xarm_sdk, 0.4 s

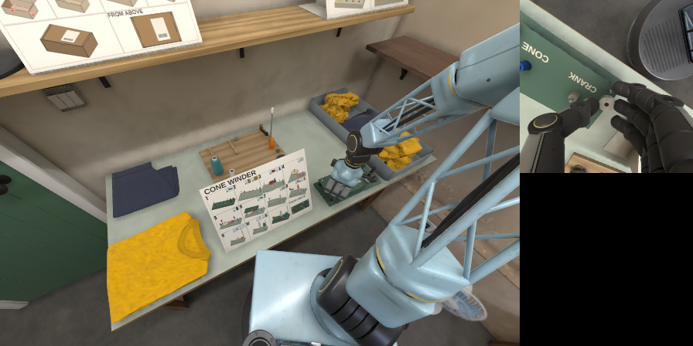R 480 -82 887, 2 -1 -100, -88 48 -2, 20, tips 0 -23 175, 30 17 177, 0 21 178, -30 19 177. Base. Camera 13 210 1596, 59 5 -81, 9 -100 0
arm.set_servo_cartesian([479.8, -81.8, 887.3, -179.0, 0.1, -118.9])
arm.set_gripper_position(114)
arm.move_thumb(0.0, -22.7, 175.2)
arm.move_index(30.3, 17.2, 177.0)
arm.move_middle(0.0, 21.0, 177.8)
arm.move_ring(-30.3, 18.8, 177.1)
base.move(0.0, 0.0, 0.0)

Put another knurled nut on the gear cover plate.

arm.set_servo_cartesian([471.3, -86.4, 880.4, -179.2, 0.0, -116.5])
arm.set_gripper_position(33)
arm.move_thumb(0.0, -20.2, 174.7)
arm.move_index(30.3, 18.0, 177.0)
arm.move_middle(0.0, 16.3, 176.2)
arm.move_ring(-30.3, 18.6, 176.9)
